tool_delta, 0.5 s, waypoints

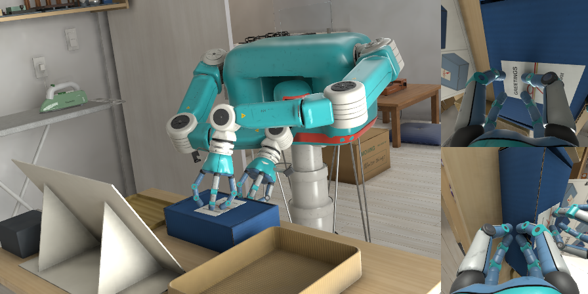R 9 532 1405, -50 67 -54, -85 -51 15, 13, tips 0 -14 123, 13 0 123, 0 12 122, -13 0 123. L -79 493 1322, -27 93 -24, -2 24 97, 39, tips 0 24 122, 28 0 123, 0 -28 123, -24 0 121. Base. Camera 584, -3 26 97, 99 12 0

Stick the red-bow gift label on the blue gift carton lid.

R500500501500500500504t500500501i501500500m500504502r500500500 L461540487499499500517t500517504i500500500m500500500r486500503 B500500500
